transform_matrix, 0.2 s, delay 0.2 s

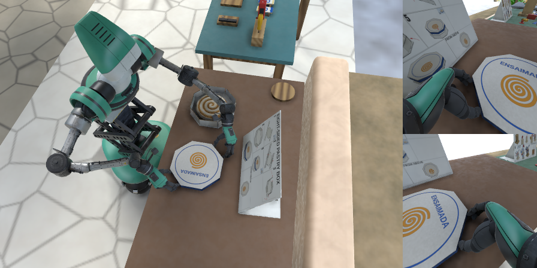R 565 -271 21, 28 50 -82, 83 -55 -6, 65, tips 15 7 125, 24 87 126, 6 86 125, -10 40 66, -21 39 59. L 701 -20 22, -27 -51 -82, -92 40 6, 65, tips 15 -6 124, 23 -86 126, 7 -86 125, -10 -40 66, -22 -39 60. Base. Camera 1037 -695 1405, -29 44 -85, 87 48 -5
right matrix: 0.479 0.833 0.277 0.565 0.667 -0.551 0.502 -0.271 0.571 -0.056 -0.819 0.021; gripper: 0.065; thumb: 0.015 0.007 0.125; index: 0.024 0.087 0.126; middle: 0.006 0.086 0.125; ring: -0.010 0.040 0.066; little: -0.021 0.039 0.059
left matrix: -0.292 -0.917 -0.273 0.701 -0.767 0.395 -0.506 -0.020 0.571 0.062 -0.818 0.022; gripper: 0.065; thumb: 0.015 -0.006 0.124; index: 0.023 -0.086 0.126; middle: 0.007 -0.086 0.125; ring: -0.010 -0.040 0.066; little: -0.022 -0.039 0.060
base: 0.000 0.000 0.000

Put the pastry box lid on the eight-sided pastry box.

right matrix: 0.480 0.832 0.277 0.568 0.666 -0.551 0.502 -0.266 0.571 -0.056 -0.819 0.021; gripper: 0.061; thumb: 0.015 0.011 0.125; index: 0.024 0.085 0.125; middle: 0.006 0.084 0.125; ring: -0.010 0.040 0.064; little: -0.021 0.039 0.058
left matrix: -0.292 -0.916 -0.275 0.698 -0.767 0.396 -0.505 -0.025 0.572 0.064 -0.818 0.021; thumb: 0.015 -0.006 0.125; middle: 0.007 -0.087 0.125; ring: -0.010 -0.040 0.067; little: -0.021 -0.038 0.060
base: 0.000 0.000 -0.001
